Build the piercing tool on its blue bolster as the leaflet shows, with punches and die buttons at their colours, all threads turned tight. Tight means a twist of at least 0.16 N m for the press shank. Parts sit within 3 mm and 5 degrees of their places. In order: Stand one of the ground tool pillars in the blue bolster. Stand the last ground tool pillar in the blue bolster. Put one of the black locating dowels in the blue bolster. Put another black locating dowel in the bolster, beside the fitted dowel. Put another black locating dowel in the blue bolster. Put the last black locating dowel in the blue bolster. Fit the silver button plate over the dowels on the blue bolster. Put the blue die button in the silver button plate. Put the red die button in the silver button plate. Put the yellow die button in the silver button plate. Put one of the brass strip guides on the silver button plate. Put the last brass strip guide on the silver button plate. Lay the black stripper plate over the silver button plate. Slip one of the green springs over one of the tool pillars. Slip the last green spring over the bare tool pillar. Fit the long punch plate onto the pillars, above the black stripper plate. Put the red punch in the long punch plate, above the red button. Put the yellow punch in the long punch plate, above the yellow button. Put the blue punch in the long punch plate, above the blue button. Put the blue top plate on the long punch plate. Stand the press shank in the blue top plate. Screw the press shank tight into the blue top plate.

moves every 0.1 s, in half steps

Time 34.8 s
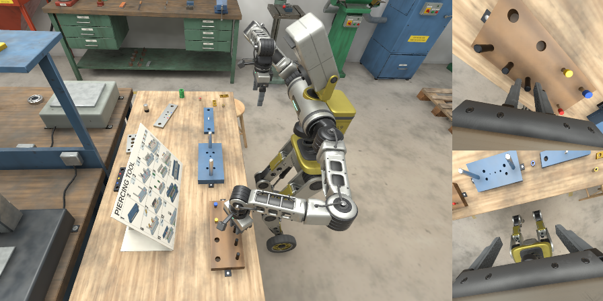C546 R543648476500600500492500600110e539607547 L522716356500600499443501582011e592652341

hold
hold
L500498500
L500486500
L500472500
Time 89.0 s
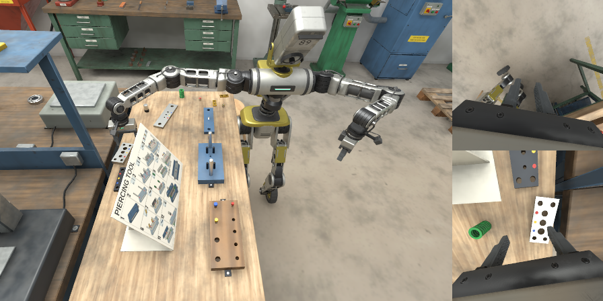C546 R395709456500600500402500479078e444648509 L637687428501600500436500423029e689641477

R500500506 B502500500
R499500507 B504500500
R500500508 B505500500
R499500510 B506500500
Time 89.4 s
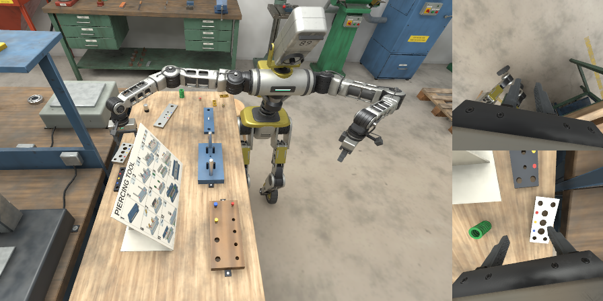C546 R395709456500600500402500479078e444648509 L637687427501600500436500423029e689641476

R498500514 B507500500
R498500517 B508500500
R499500518 B510500500
R499500521 B511500500
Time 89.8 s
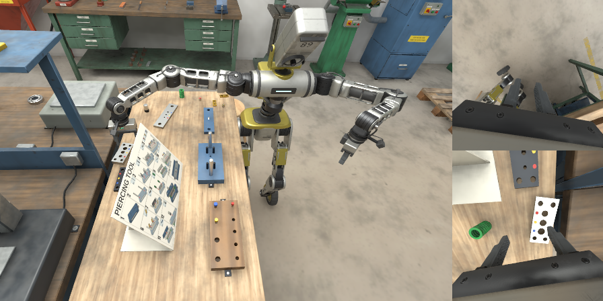C546 R395709456500600500402500479078e444647509 L637687423501600500436500423029e689641472

R497500524 B512500500
R497500524 B513500500
R497500527 B514500500
R497500527 B514500500
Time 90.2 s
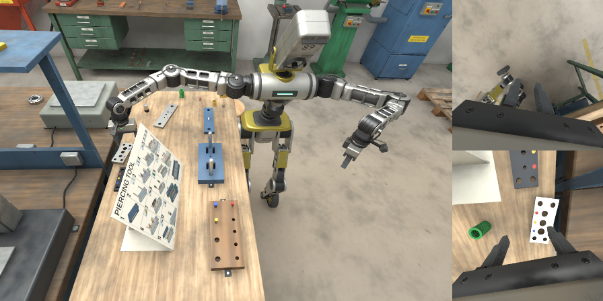C546 R395709456500600500402500479078e445646507 L638687417501600500436500423029e690641467

R498500528 B515500500
R499500531e502502524 B516500500
R497500533 B516500500
R496500531 B516500500
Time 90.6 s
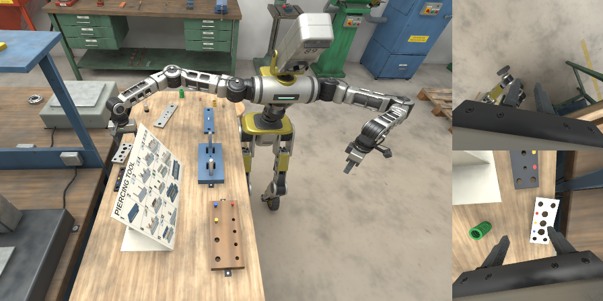C546 R395709456500600500402500479078e447645506 L638688411501600500436500423029e690641460

R496500534 B517500500
R497500533 B518500500
R497500533 B517500500
R497500533 B517500500
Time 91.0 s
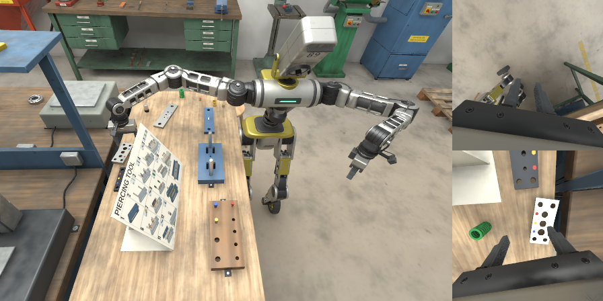C546 R395709456500600500402500479078e448644504 L639688403501600500436500423029e691641453

R497500536 B517500500
R497500533 B517500500
R497500530 B517500500
R497500530 B516500500
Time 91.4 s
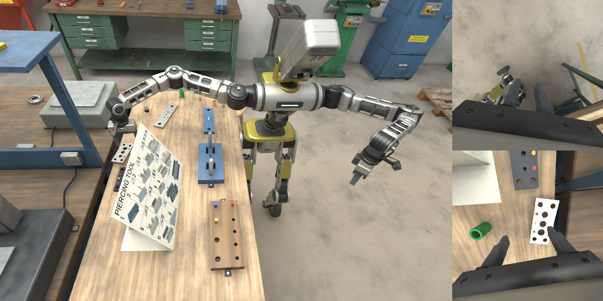C546 R395709456500600500402500479078e450643501 L640687396501600500436500423029e692641446

R497500530 B515500500
R497500530 B515500500
R497498530 B514500500
R498500526 B513500500
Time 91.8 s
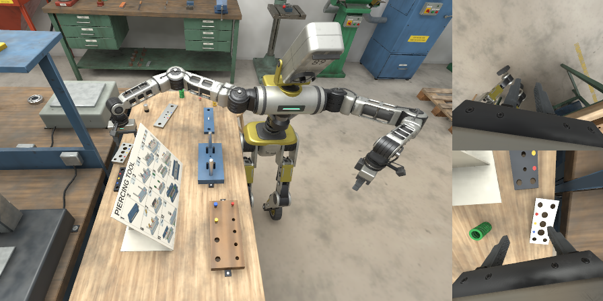C546 R395709455500600500402500479078e452643498 L640688390501600500436500423029e692641439

R498500523 B512500500
R498500523 B512500500
R498500520 B511500500
R498500517 B509500500
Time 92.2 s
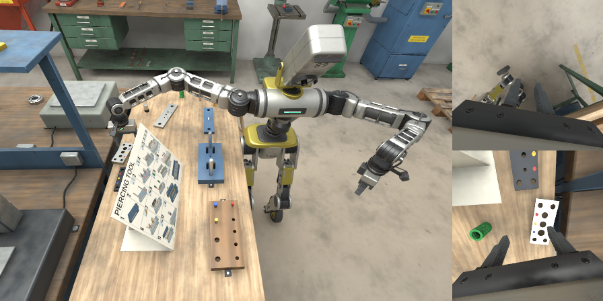C546 R395709455500600500402500479078e454643496 L641688385501600500436500423029e693641434

R499500516 B507500500
R499500513 B506500500
R499500510 B506500500
R499500507 B504500500
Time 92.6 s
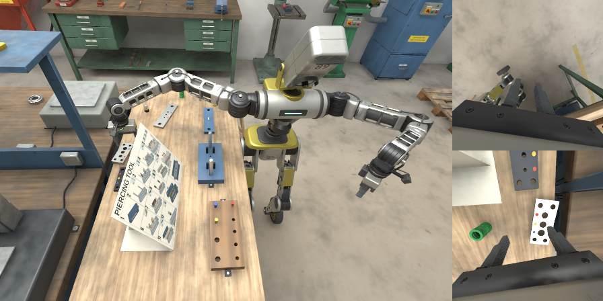C546 R395709455500600500402500479078e455643494 L641687383501600500436500423029e693641432

B503500500
R500500503
hold
R500500500
hold
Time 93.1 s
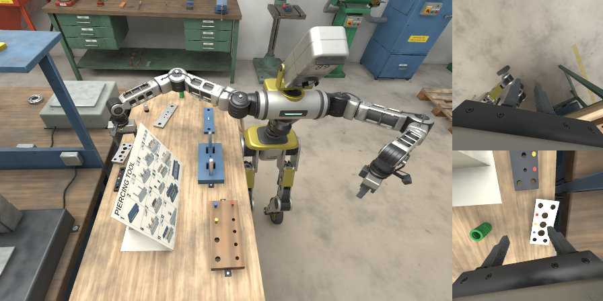C546 R395709455500600500402500479078e455642494 L641687382501600500436500423029e693641431

hold
R494504500500506500500
R486508501500512500494
R476514500500520500500
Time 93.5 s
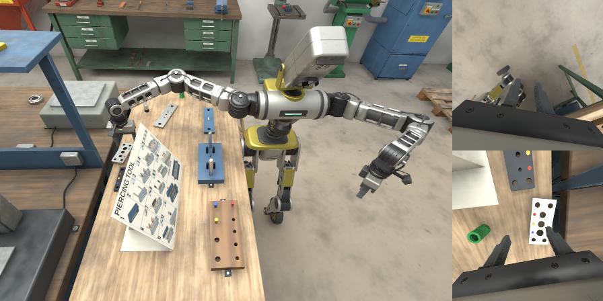C546 R393710455500600500401500485072e454643493 L641687382501600500436500423029e693641431

R470520500500528500496
R466522501500532500500
R466520501500532500500
R473516500500526500500
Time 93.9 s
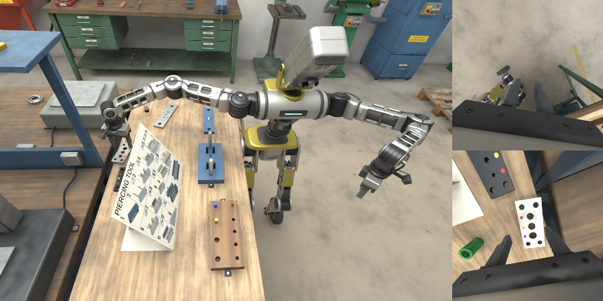C546 R386714455501600500400501507068e451646485 L641687382501600500436500423029e693641431

R480510501501516501500
R492504500501508501500
R497502500
hold
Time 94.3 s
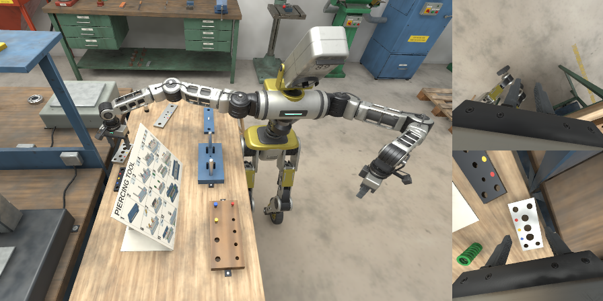C546 R384715455500600500401500513068e450648482 L641687382501600500436500423029e693641431

hold
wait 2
R500500503
hold
hold
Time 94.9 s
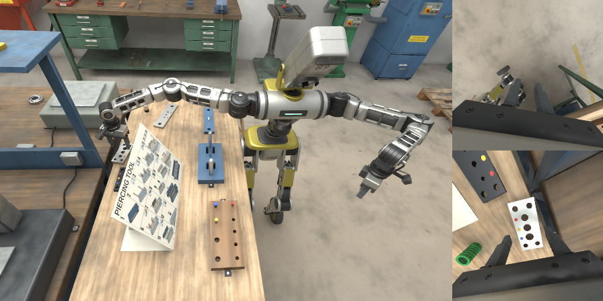C546 R384715456500600500401500513068e450648482 L641687382501600500436500423029e693641431

hold
R500510500
R500520500
R500532500
